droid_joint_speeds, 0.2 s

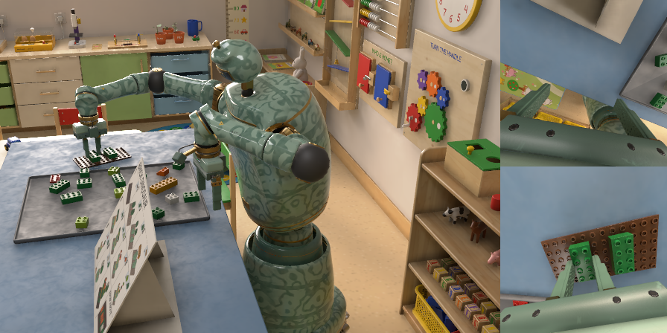R joints 116 59 -100 81 -119 106 69, 596 -411 32, 1 0 -100, -99 -17 -1, 31. L joints 163 70 -118 131 158 -119 98, 392 300 164, 0 0 -100, 0 -100 0, 110. Torso joints 153. Base. Camera 819 1597 893, -35 -83 -43, -92 39 0

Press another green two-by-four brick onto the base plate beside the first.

[-0.10, -0.02, 0.02, -0.05, 0.01, -0.10, 0.02, 1.00, 0.00, -0.01, 0.00, -0.01, 0.00, 0.00, 0.00, 0.00, -0.001, 0.000, 0.000, 0.00]
